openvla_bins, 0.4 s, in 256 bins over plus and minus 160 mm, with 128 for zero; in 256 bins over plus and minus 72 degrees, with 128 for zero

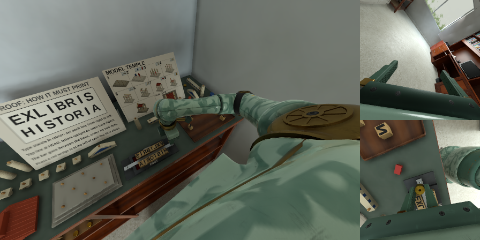R -48 95 588, 0 63 77, 44 69 -57, 24. L -239 770 348, 29 88 -39, -66 -11 -75, 110. Base. Head -38 51. Camera 1381, 0 -63 -78

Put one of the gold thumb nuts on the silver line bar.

128 133 134 128 128 128 1 128 128 128 128 128 128 255 128 128 128 128 128
